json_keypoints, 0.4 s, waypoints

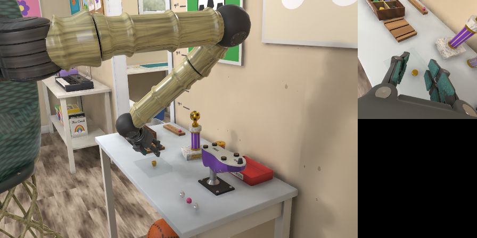R 610 -178 842, 72 10 -68, 14 -99 0, 48. Base. Camera -408 -877 1344, 84 46 -29, 48 -88 -3
{"arm": {"points": [522.8, -189.8, 923.8, 604.9, -143.8, 841.9, 614.7, -211.3, 842.1]}, "base": [0.0, 0.0, 0.000]}

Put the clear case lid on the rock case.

{"arm": {"points": [520.8, -197.1, 923.6, 603.0, -150.8, 842.0, 612.7, -218.4, 841.9]}}
